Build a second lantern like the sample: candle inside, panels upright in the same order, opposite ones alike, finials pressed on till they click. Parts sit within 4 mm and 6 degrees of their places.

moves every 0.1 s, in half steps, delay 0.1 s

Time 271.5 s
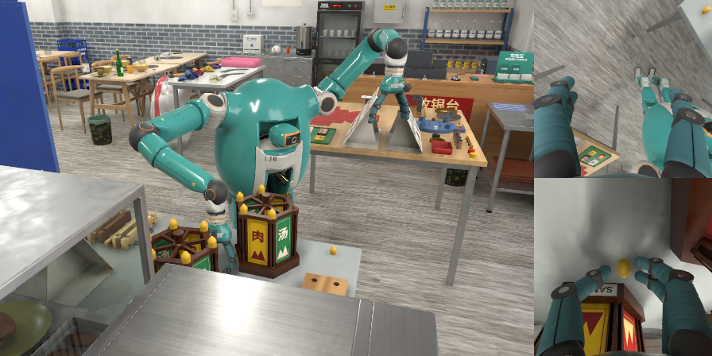C523 R462682510499598478600500494032t500475645i512524647m488524647e405598562 L608594616499600499408499461126t500575645i512426647m488426647e612537690

Rt500504501i500495500m500495500
Rt500504500i500495500m500495500
Rt500506500i500495500m500495500
Rt500506500i500495500m500495500
Rt500505500i500495500m500495500
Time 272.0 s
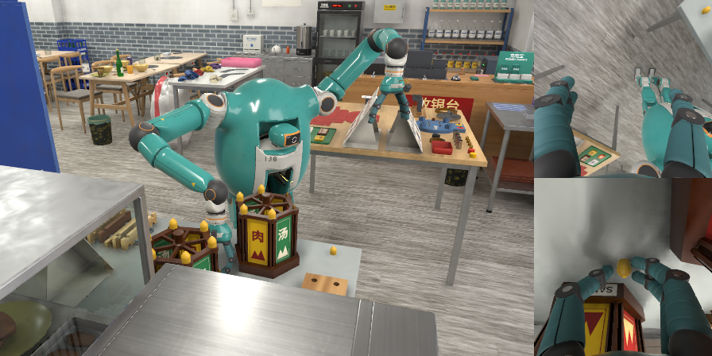C523 R462682510499598478600500494022t500480646i512518647m488519647e405598562 L608594616499600499408499461126t500575645i512426647m488426647e612537690

Rt500505500i500495500m500495500
Rt500506500i500494500m500495500
Rt500501500i500499500m500494500
Rt500510496i500492497m500492497
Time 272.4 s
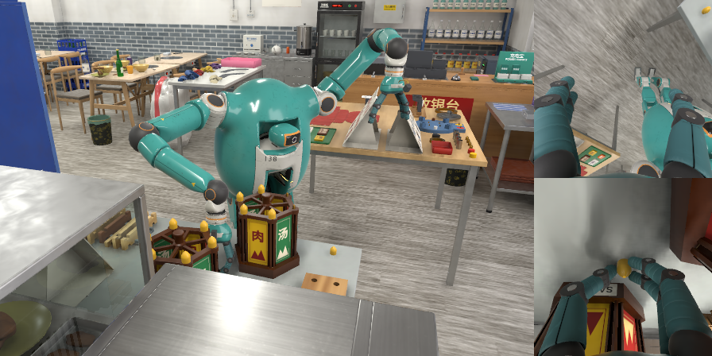C523 R463682510499598478600500494013t500484646i512514647m488515647e405597562 L608594616499600499408499461126t500575645i512426647m488426647e612537690

Rt500523488i500482492m500483492
Rt500533479i500474486m500475486
Rt500532480
R499492503t500532480i500473486m500476487
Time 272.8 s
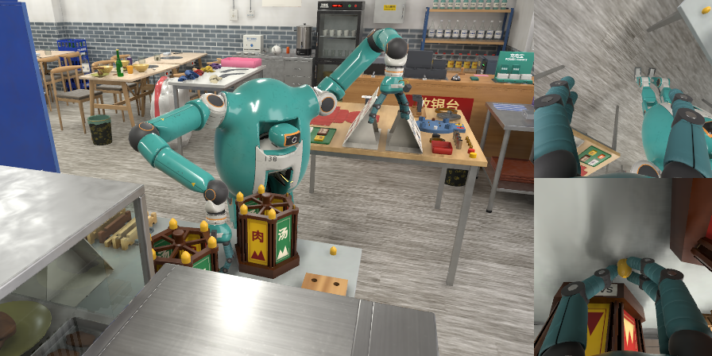C523 R462682510499598478600500494009t500486645i512513646m488512646e405598562 L608594616500600500408499461126t500575645i512426647m488426647e612537690

R501482504t500531481
R501476504
R499476506
R501476504
